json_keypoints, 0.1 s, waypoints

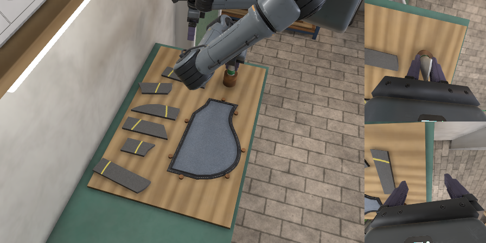R 502 -92 136, 3 3 -100, 40 -92 -2, 94. L 262 -8 111, 8 -31 -95, -97 -24 0, 27. Base. Camera -109 1064 1111, 31 -55 -78, -86 -51 3
{"right": {"points": [498.1, -95.8, 255.5, 479.5, -39.7, 136.5, 525.0, -144.1, 134.7]}, "left": {"points": [252.4, 29.9, 224.5, 238.9, -13.3, 110.9, 284.6, -1.8, 110.9]}, "base": [0.0, 0.0, 0.000]}

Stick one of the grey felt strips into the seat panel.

{"right": {"points": [497.8, -95.5, 256.0, 479.2, -39.3, 137.0, 524.8, -143.8, 135.2]}, "left": {"points": [251.7, 30.3, 254.3, 252.0, -10.0, 140.9, 271.5, -5.0, 140.9]}, "base": [-0.1, 0.1, 0.000]}
